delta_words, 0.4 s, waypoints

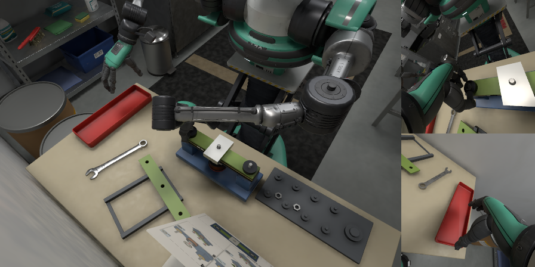R -277 587 668, 1 100 -1, -74 1 -67, 96, tips 15 -12 123, 21 106 124, 4 106 125, -13 107 122, -28 104 102. L -49 589 448, 0 100 1, -24 1 -97, 16, tips 17 -25 106, 17 -69 108, 6 -44 74, -10 -40 66, -21 -39 60. Base. Camera 1542, -2 80 60, 100 3 0

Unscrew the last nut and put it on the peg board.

R right 0t500500500 L up 1 tipnear 1 cw 11 open 1t500501500m500500499r500500500l500500500 B500500500
